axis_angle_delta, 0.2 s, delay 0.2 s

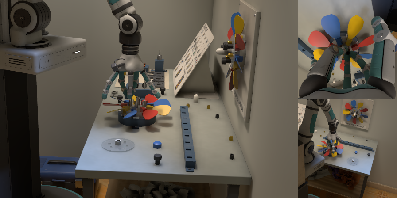R 437 66 108, 0 -1 -100, -53 85 -1, 7, tips 0 -11 146, 89 -29 145, 8 11 146, -6 9 146, -100 -32 140. Camera 1183 -1358 614, -40 86 -31, 90 43 3

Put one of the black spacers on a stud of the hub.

position: -0.1 1.4 -0.5; rotation: 0.72 0.12 -0.68 0.7; gripper: 0.0; thumb: 0.0 1.0 -0.6; index: 0.0 0.0 0.0; middle: -0.5 -0.8 -0.5; ring: 0.5 -0.7 -0.5; little: -0.1 -0.1 0.0
